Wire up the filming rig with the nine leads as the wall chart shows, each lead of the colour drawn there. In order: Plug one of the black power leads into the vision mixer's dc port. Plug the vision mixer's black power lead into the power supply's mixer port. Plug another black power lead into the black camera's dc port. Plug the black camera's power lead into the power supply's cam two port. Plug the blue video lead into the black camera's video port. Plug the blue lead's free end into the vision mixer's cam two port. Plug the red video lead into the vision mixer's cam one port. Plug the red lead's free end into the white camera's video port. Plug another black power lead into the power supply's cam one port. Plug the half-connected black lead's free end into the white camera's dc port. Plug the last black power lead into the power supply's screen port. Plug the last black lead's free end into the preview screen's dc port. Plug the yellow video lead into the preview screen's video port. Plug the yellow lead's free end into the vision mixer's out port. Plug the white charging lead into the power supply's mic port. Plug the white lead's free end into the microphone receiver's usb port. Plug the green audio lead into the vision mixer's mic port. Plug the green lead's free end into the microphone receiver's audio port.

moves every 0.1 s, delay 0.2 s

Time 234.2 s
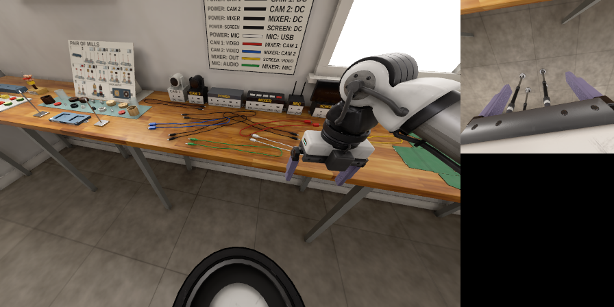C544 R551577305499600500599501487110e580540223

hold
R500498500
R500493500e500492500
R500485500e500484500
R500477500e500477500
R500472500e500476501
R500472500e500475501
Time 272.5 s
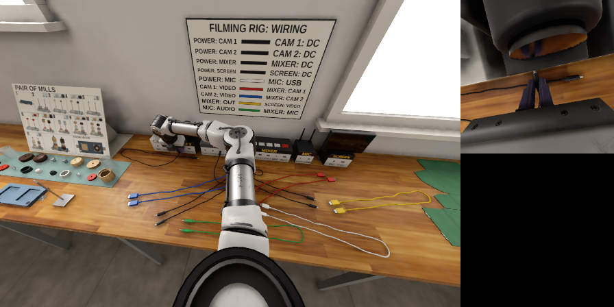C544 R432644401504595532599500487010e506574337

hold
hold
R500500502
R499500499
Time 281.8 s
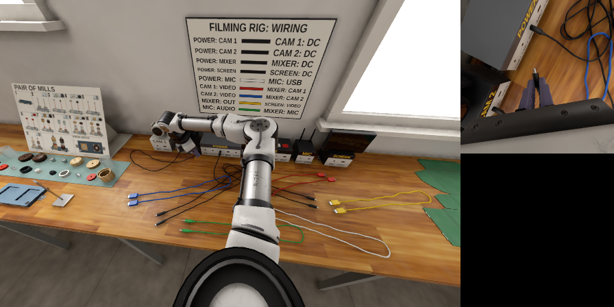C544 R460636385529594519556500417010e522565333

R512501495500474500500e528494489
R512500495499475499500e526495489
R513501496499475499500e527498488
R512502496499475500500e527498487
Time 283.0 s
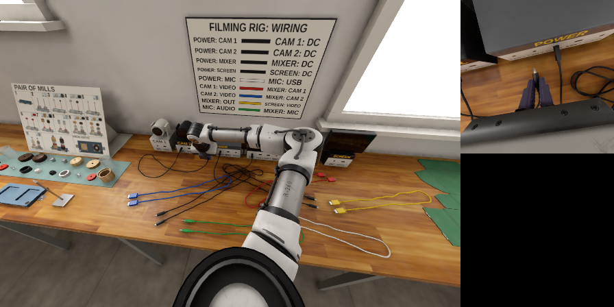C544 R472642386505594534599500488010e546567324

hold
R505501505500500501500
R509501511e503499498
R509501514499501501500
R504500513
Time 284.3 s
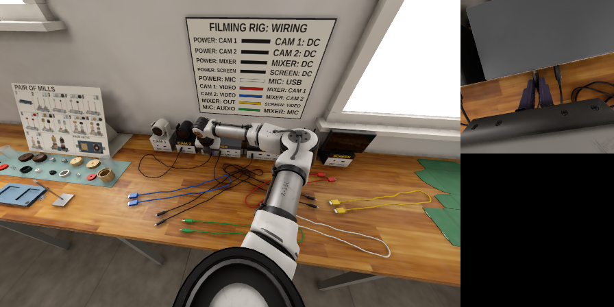C544 R475643396504595532599501487010e544569325

hold
R501501502
R500501499
R500501498
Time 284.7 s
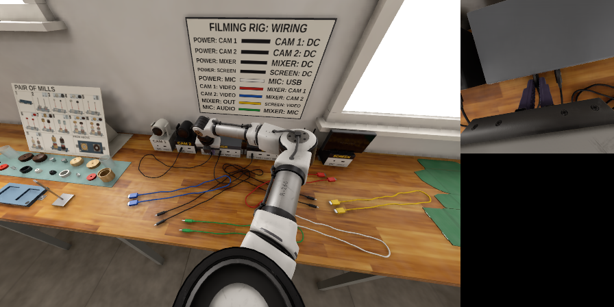C544 R475643397504595532599501487010e544569326

hold
R500500498500500500500
hold
hold
R500500498499500500512
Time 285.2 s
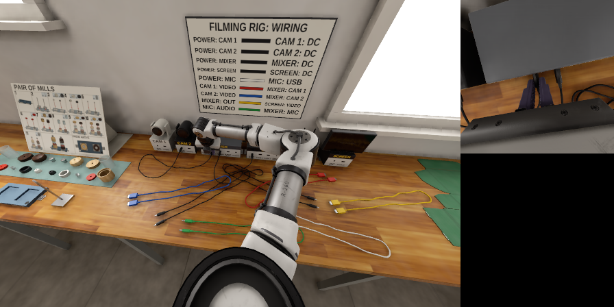C544 R475643396504594534599501487010e545569325

hold
hold
hold
hold
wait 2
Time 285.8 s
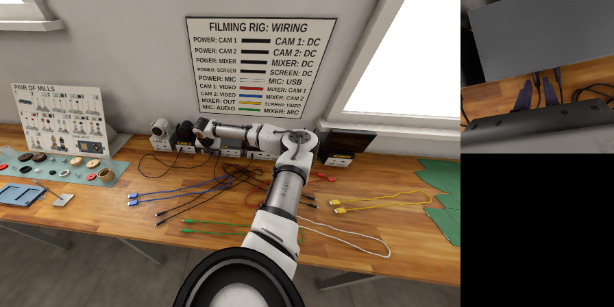C544 R475643396504594534599501487022e545569325

hold
R500489496e502491498
R498479492500499500508e502484497
R491471489500495500500
R482473485500489500500
R469482479500480500500
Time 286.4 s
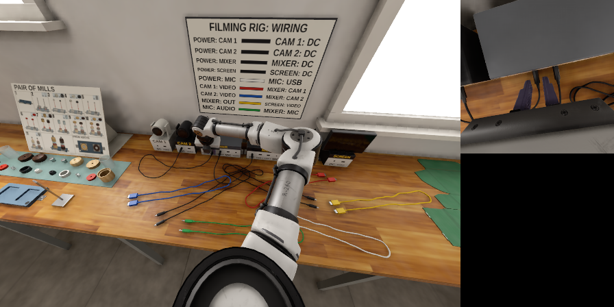C544 R475639394504594534599501487022e545566324

R458493473500473500500e494497503
R452500469499468499500e489500506
R451501469499468499500e488502507
R451501469500468500500e486505508
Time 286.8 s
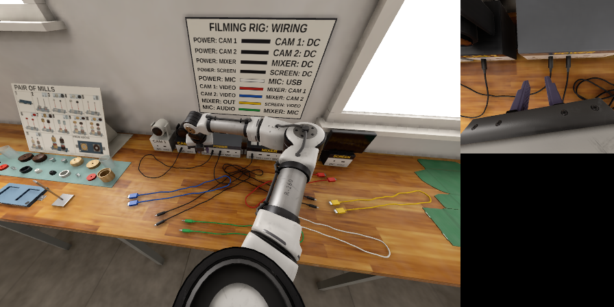C544 R464632387495594534599501512030e545563324

R452501468500468500500e483505509
R452501467499468500500e482505509
R452501467499468500500e478505510
R452500468499468500500
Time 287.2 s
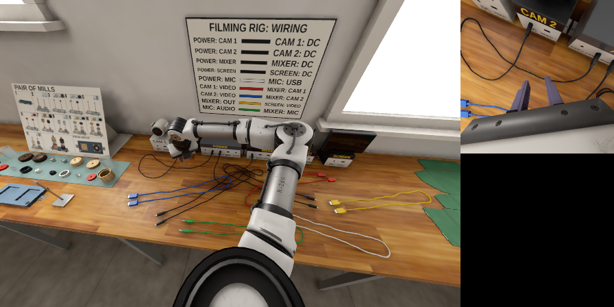C544 R444632374482594529584500554030e539564327

R452500468500468500500
R453500467500468500500
R453500467500468500500e467509510
R453500467499468500500e465507509
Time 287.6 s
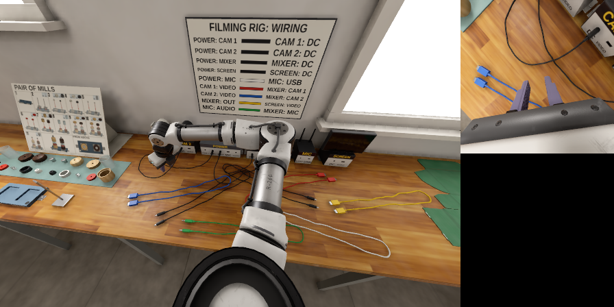C544 R425631361471594518553500585030e529567331

R454500467499469501500e461508508
R456500468500470501500e462508506
R460501471500472500500
R472507480500480500500
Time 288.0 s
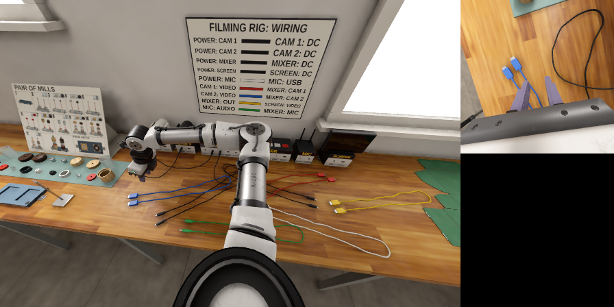C544 R406632348466594504512500599030e515570335

R486513490500490500500
R497512498
hold
R500500500
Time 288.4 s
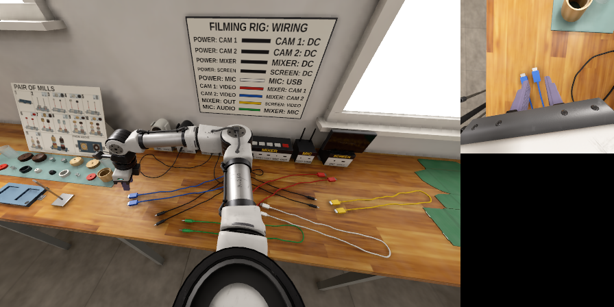C544 R394634339467594494483500599030e504574337

hold
hold
R498512498
R496523496e496510501
R495531495500501500500
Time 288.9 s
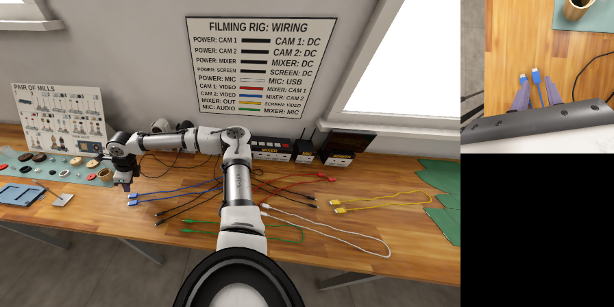C544 R394635339466594494483500599030e503574337

R496528497
R498524498
R500517500e499506500
R500510501
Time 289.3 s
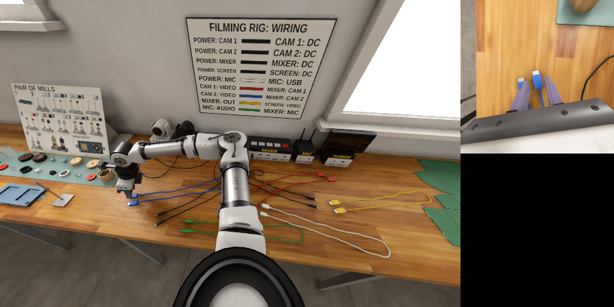C544 R392646338466594495484500599030e502580337

hold
hold
hold
R500500500500500500469
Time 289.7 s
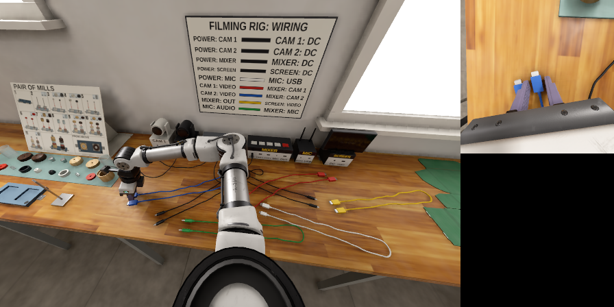C544 R392650338466594495484500599030e501581337

hold
hold
hold
hold
hold
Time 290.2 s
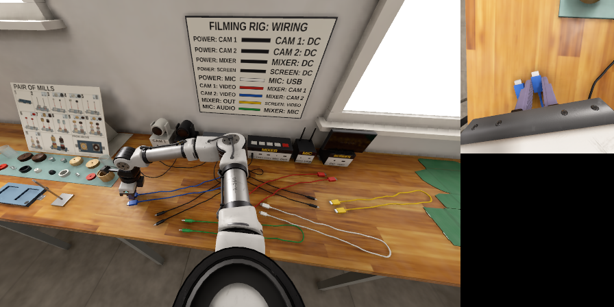C544 R392650338466594495484500599019e501581337

R500496500
R500488500
R500487503
R499495507
R499505508
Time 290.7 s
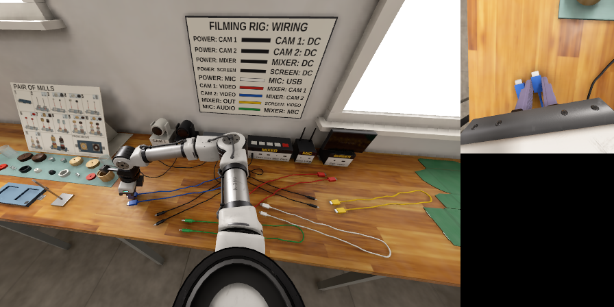C544 R392648338466594495484500599019e501580337

R499510505
R500509501500500500510
hold
hold
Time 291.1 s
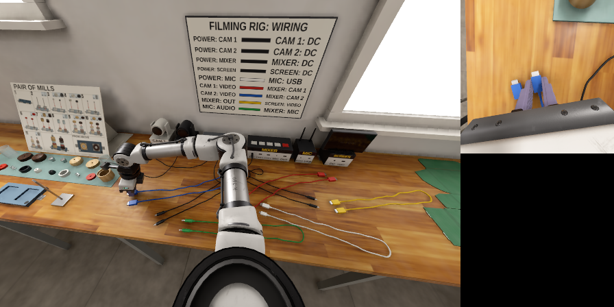C544 R392648340466594495484500599019e501581336

hold
R500502500
R500505500
R500506500
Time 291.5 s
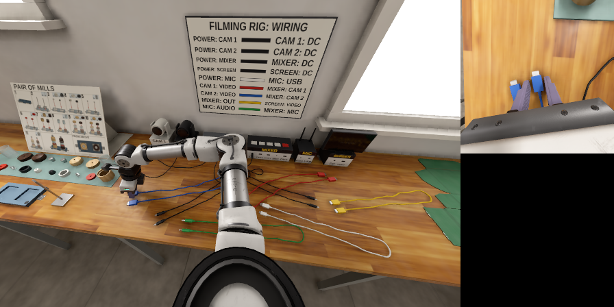C544 R392649340466594495484500599029e501582337

R500505501
R500505501
hold
hold
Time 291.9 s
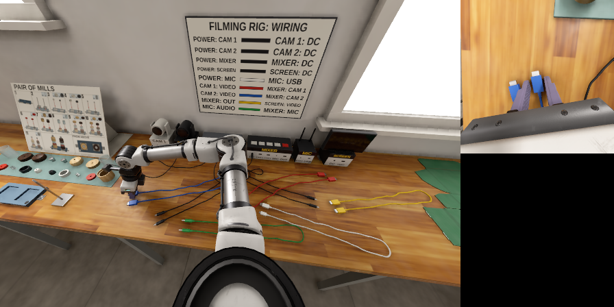C544 R392650340466594495484500599029e501582337

R500504501500500500491
R500504501500500500471
hold
hold
hold
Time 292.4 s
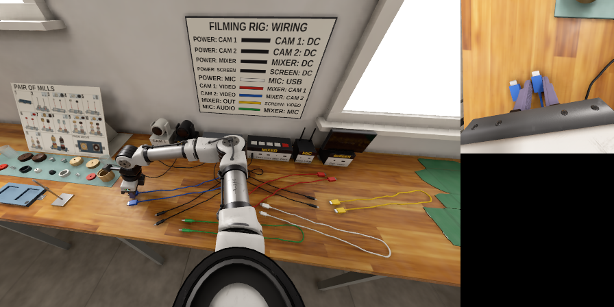C544 R392650340466594494484501599019e501583337

R499502501
R499492501e501492500
R499480501e501485501
R500468500e502480502
R501466499
R500467500
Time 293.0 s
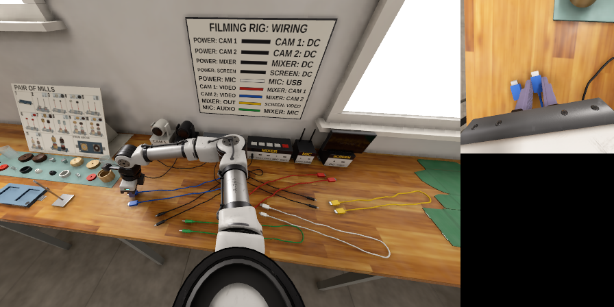C544 R392648340466594495484500599019e501581336

R500478499
R500487500
R500495500
hold
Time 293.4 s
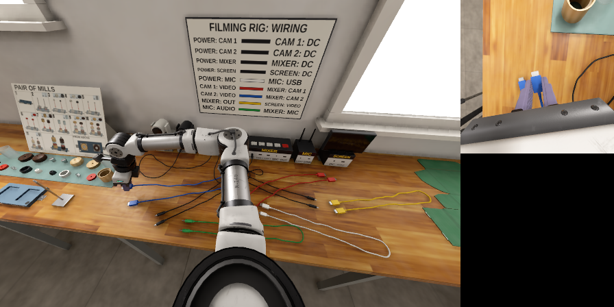C544 R392636340466594494484500599019e501575337

hold
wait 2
R504497505500505500500
R509494510500511500500
R515494517501519500500e515488499
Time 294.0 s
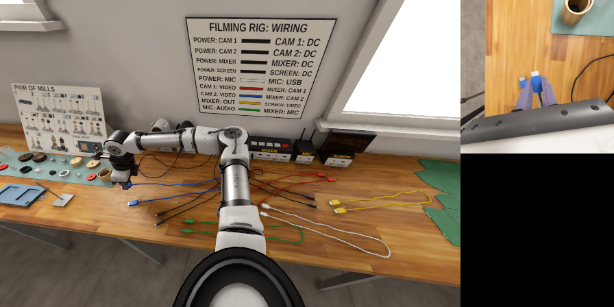C544 R392635340466594494484500599019e501575337

R519497521501523500500e517486498
R521500524500526500500
R522500525500527500500
R522500525500527500500
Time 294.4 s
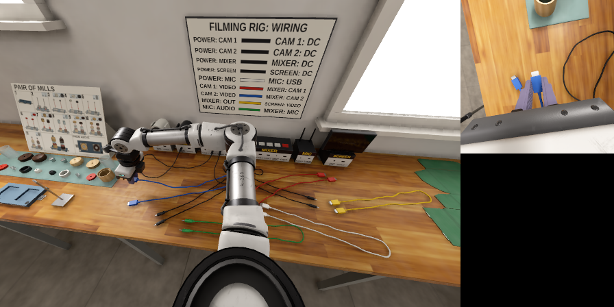C544 R398632347466594504511500599019e507570336

R523500524501527500500
R523500524501527500500e512491498
R523500524501527500500e510490498
R523500524500527500500e508491498
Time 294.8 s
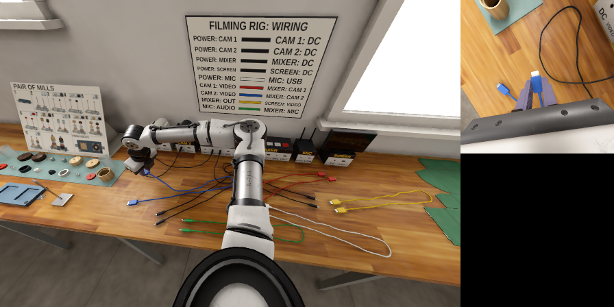C544 R407632357470594516547500588019e513567335

R523501524500527500500e507495498
R523499524500527500500e506494498
R523499524501526500500e506494498
R523499523501526500500e505494498
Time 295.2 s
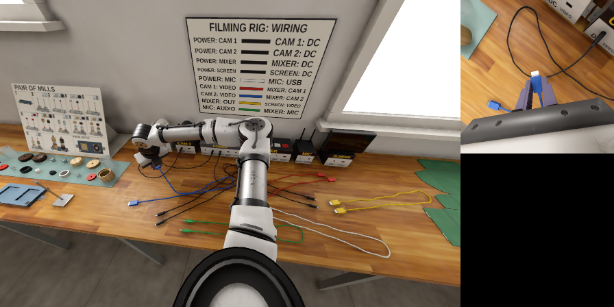C544 R416633366478594526576500565019e517565334

R524500523500527500500e502496499
R524499523500527500500
R524499523501527500500
R524500523501527500500
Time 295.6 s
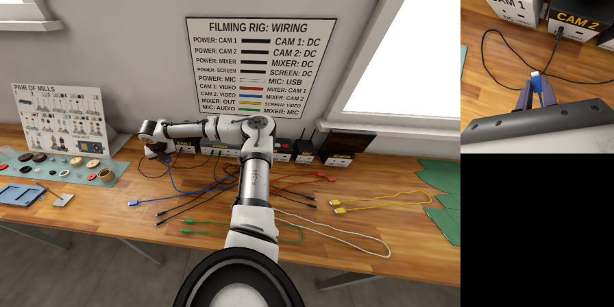C544 R426633376489594532594500533019e518563334

R523502524500526500500e498499500
R519511525500521500500e496503501
R515519525500515500500
R509523521500508500500
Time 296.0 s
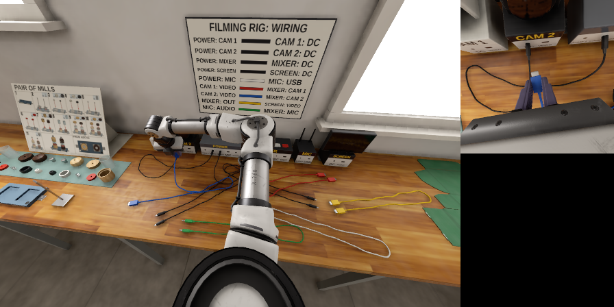C544 R435633385501594534600500497019e518563334

R504519516
R501511508
hold
hold
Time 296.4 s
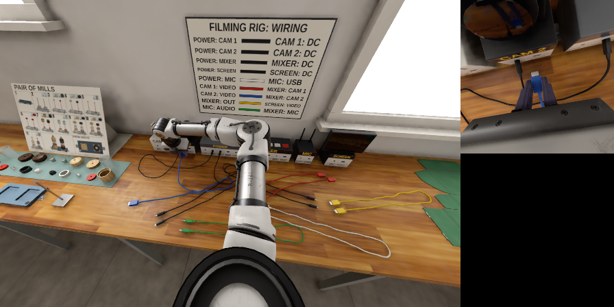C544 R439642393505594534599500487019e516568335

R500500500
hold
R503502502
R508503506500500501500
R510504511
R507502513
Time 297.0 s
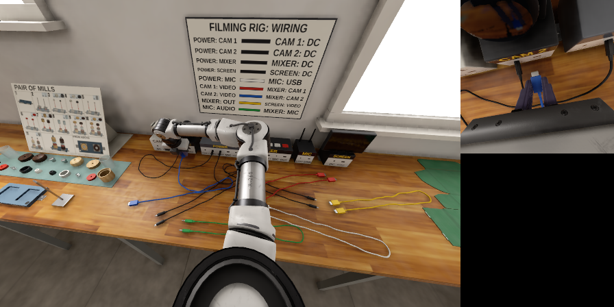C544 R439642393504594534599500487019e516569335

R503501512
R501500511e495499501
R501500510
R501499510
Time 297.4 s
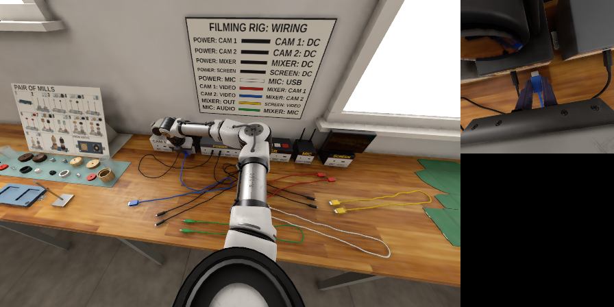C544 R442644398504594534599501487019e517571335

R501500510
R501500513
R501501511
R500501510
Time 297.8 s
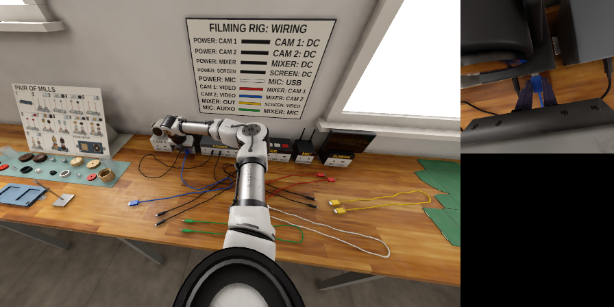C544 R442644401504594533599500487019e516571336

hold
hold
R500501502
R499501499
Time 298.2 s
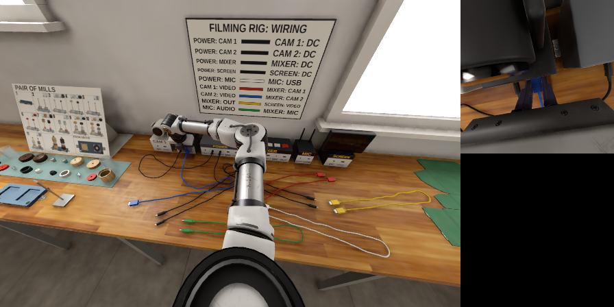C544 R443644402504595532599500487019e515571336

R499501498
hold
hold
R499501499500500501510
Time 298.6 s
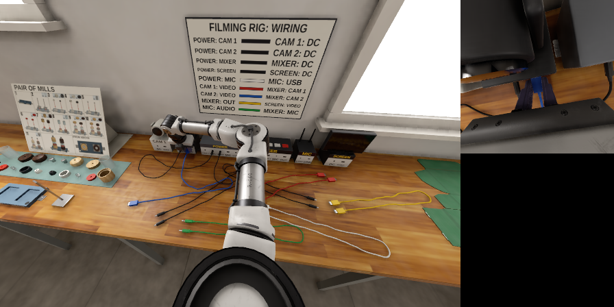C544 R443644402504594534599500487019e516571335

hold
hold
hold
hold
hold
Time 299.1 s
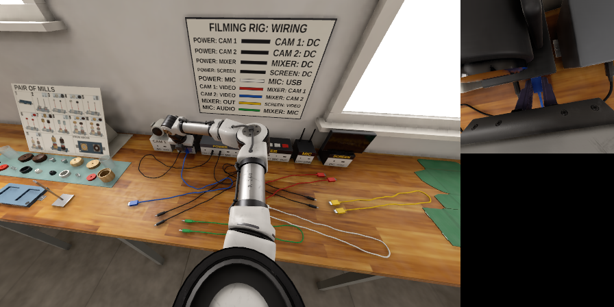C544 R442644402503594535599501487021e516571335

hold
hold
R500488496
R499477491500499499500e503484498
R494470485500493499500e505480497
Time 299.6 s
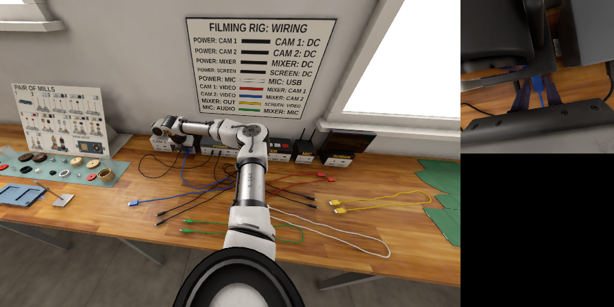C544 R442644401503594534599501487029e516571335

R487473479499486499500e507482496
R479483469499477500500e509490497
R473494460499470500500e511496497
R470501455500465500500e509500498
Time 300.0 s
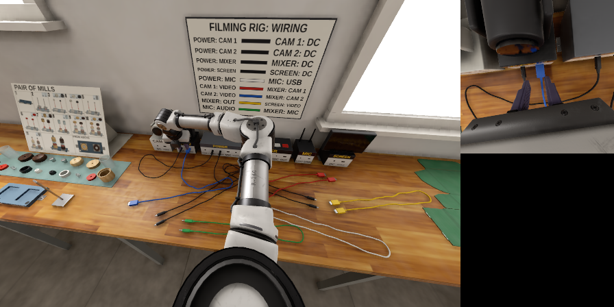C544 R439632395499594534600501500029e518565334

R468501454500464499500e505501499
R468501454499464499500e502503500
R469502454499465499500e498504501
R469502454499465500500e495506502
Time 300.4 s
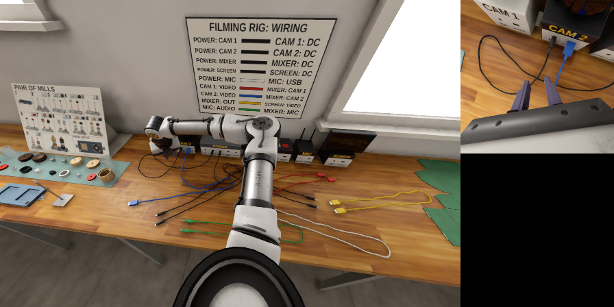C544 R427632377484594531589500546029e521564333

R469501453499465500500e494505502
R470500452499464500500e490506503
R470500452500464500500e487506503
R470500453500464500500e483508504
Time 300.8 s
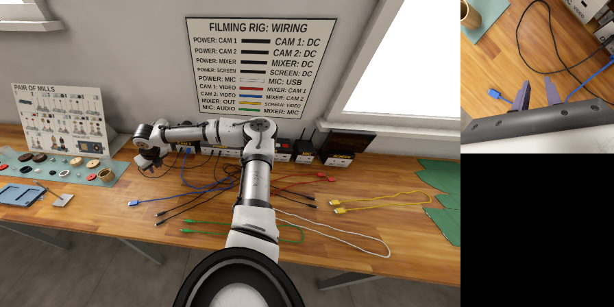C544 R414632358472594519557500582029e520565334

R471501452499465500500e480509504
R472500454499466499500e477508504
R475502457500468500500e474508503
R482507470500477500500e480509502
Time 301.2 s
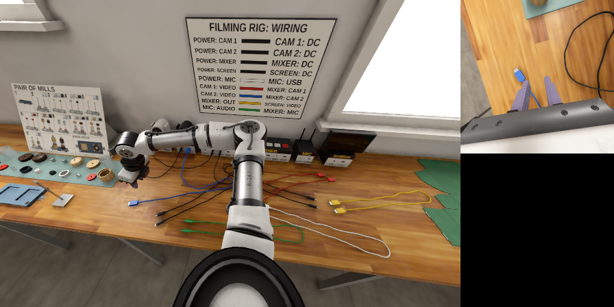C544 R402632339466594504511500599029e513568335

R490512484499488500500
R497510495499496500500
R499504499
hold
